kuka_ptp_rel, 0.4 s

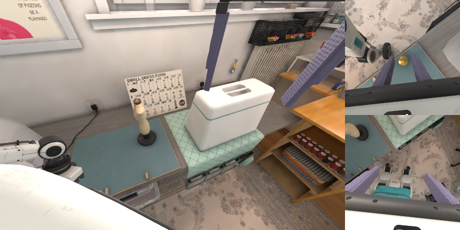R joints 140 15 -101 85 -42 98 -112, 370 -36 516, 0 0 -100, 0 -100 0, 128. L joints 81 108 -125 124 79 -74 -150, 85 439 65, -41 -9 -91, -21 98 0, 46. Torso joints 392. Base. Camera 146 29 634, 67 25 -70, 35 -94 0

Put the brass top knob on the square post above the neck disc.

R: PTP_REL {A1 0.11, A2 -0.03, A3 0.05, A4 -0.17, A5 0.08, A6 0.16, A7 -0.04}
L: PTP_REL {A1 -7.26, A2 -5.23, A3 1.35, A4 -3.43, A5 0.43, A6 6.87, A7 1.21}
L: GRIP(39.6)
SET_torso({t1 -1.2})
